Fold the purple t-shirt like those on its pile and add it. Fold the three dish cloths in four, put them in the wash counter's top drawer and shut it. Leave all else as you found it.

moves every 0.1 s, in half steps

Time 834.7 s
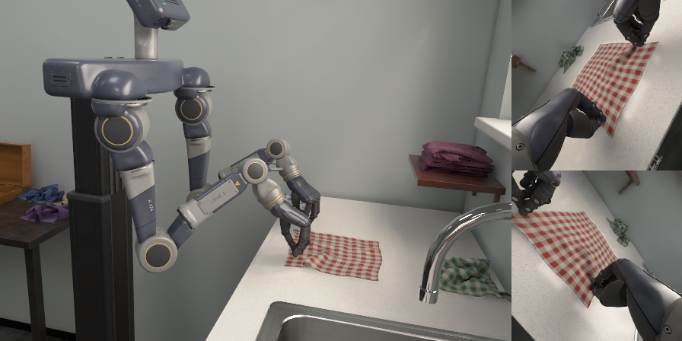C515 R531623522501599488600500504000t515552621i524553625m504549625r487549622l472550609e447615499 L542623574503600504423499564000t515452622i525452625m505450625r487450621l473448609e461617601

R559504493509506505500t500503497i497494498m500498499l500503500 L515504490502486499500t500500499i497500500m498500500l500499500
R548504494508504503500t499492502i497503501m500501500 L512506492500488500500t500504500i498500500m499499500
R533504495505502502500t499489503i499503502m500502501 L508504494t500503500
R514502497t500490504m500500501r500498500l500499500 L504500498499496498500m500499501
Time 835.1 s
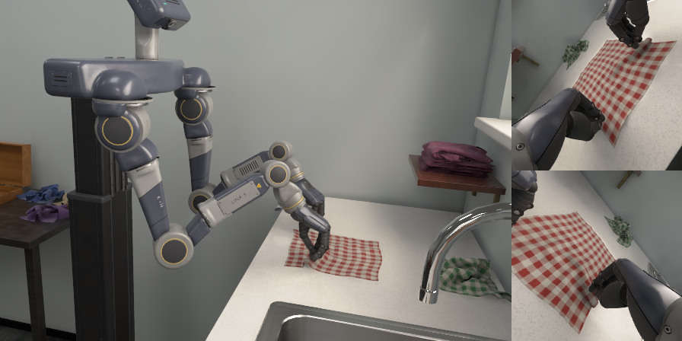C515 R542624520497600494600503501000t514555618i522551625m503548624r487551622l472553609e455612499 L545625573502600505418499557000t513455621i523449626m503449625r487449621l473447609e463617601

R502500499t502503499i499495498m501496499r500496500l500496500 Li500501500
Rt504517491i498487492m501493496
Rt505524485i497483490m502491495 Lm501501500
Rt505523486i496486492 Lm501501499
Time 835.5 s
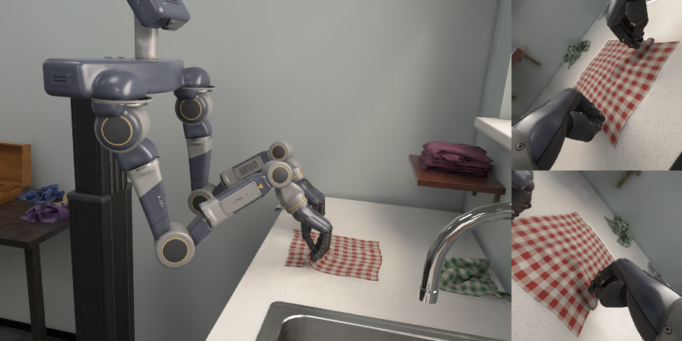C515 R543624520497600494600503501000t514560616i523545622m503544623r487547622l472549609e456612499 L545624573503600505417499556000t513456622i523450626m503449626r487449621l473447609e463617601

Rt504515491i497492495m501497497r500504500l500504500
Rt503506498i500495497m501500500r500504500 L497500499m500501499
Rt502498502i500499499m500502501
Rt500489507i499505502m500504502
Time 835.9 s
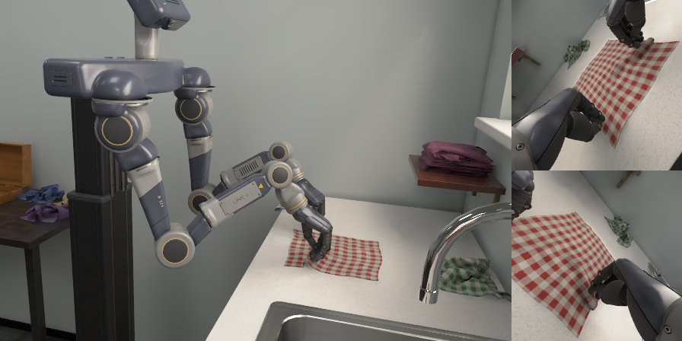C515 R543624520497600494600503501000t515563615i523546622m504544623r487551622l472553609e456612499 L545625573503600505417499556000t513457622i523450626m503449626r487449621l473447609e463617601

Rt498482509i500508502m500505502
Rm500505502 L497500499
Rt498482508i501504500
Rm499505502 Lm501502500
